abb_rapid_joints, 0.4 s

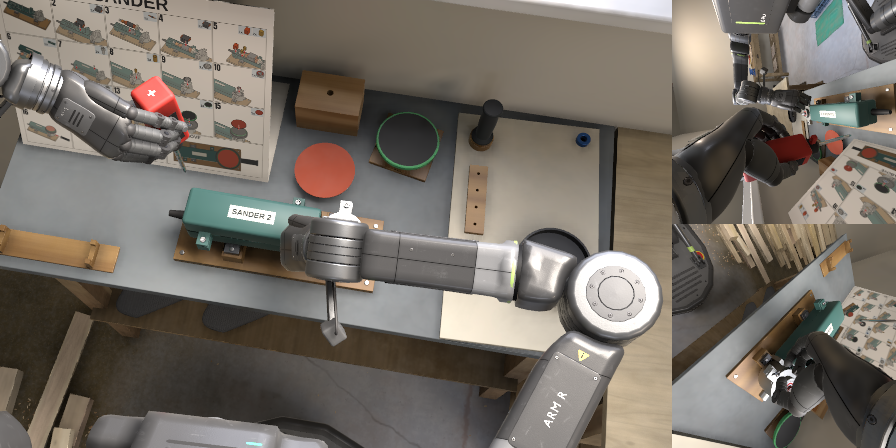R joints 103 27 -99 117 74 -68 -8, 423 -34 105, 41 -39 -83, 1 91 -42, 8, tips 18 30 107, 18 64 108, 6 43 74, -10 40 66, -21 39 60. L joints 105 60 -84 89 143 -75 -121, 496 208 283, 53 -50 -69, 69 72 2, 36, tips 16 -22 124, 22 -73 126, 4 -72 125, -12 -72 121, -27 -88 110. Torso joints 256. Base. Camera 72 -94 1143, 36 5 -93, 16 -99 0
T_ROB_R: MoveAbsJ [103.2,26.6,-99.1,116.6,74.5,-68.3,-7.7], vmax, fine, tool0;
T_ROB_R: g_MoveTo 8.2;
T_ROB_R: Set_thumb [17.6,30.2,106.7];
T_ROB_R: Set_index [17.6,63.9,107.5];
T_ROB_R: Set_middle [5.9,42.9,74.3];
T_ROB_R: Set_ring [-9.8,40.0,65.9];
T_ROB_R: Set_little [-21.2,39.4,59.6];
T_ROB_L: MoveAbsJ [105.1,60.3,-84.3,89.1,143.0,-75.1,-120.9], vmax, fine, tool0;
T_ROB_L: g_MoveTo 35.5;
T_ROB_L: Set_thumb [15.9,-21.8,124.0];
T_ROB_L: Set_index [21.5,-72.5,125.5];
T_ROB_L: Set_middle [3.6,-72.1,125.3];
T_ROB_L: Set_ring [-11.6,-71.7,121.4];
T_ROB_L: Set_little [-27.1,-87.7,109.7];
Set_torso [255.7];
Set_base [0.0,0.0,0.0];

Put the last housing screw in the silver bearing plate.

T_ROB_R: MoveAbsJ [102.5,26.9,-99.6,116.6,73.6,-67.9,-7.6], vmax, fine, tool0;
T_ROB_R: g_MoveTo 8.1;
T_ROB_R: Set_thumb [17.6,30.3,106.6];
T_ROB_R: Set_index [17.2,63.6,107.4];
T_ROB_R: Set_middle [5.8,43.0,74.0];
T_ROB_R: Set_ring [-9.9,40.2,65.8];
T_ROB_R: Set_little [-21.0,39.4,59.8];
T_ROB_L: MoveAbsJ [105.2,60.3,-84.3,89.1,143.0,-75.1,-120.9], vmax, fine, tool0;
T_ROB_L: g_MoveTo 20.5;
T_ROB_L: Set_thumb [18.1,-62.8,107.0];
T_ROB_L: Set_index [20.7,-48.8,118.5];
T_ROB_L: Set_middle [4.0,-58.5,120.9];
T_ROB_L: Set_ring [-12.1,-66.1,119.9];
T_ROB_L: Set_little [-27.0,-87.7,109.9];
Set_base [0.0,0.1,0.0];
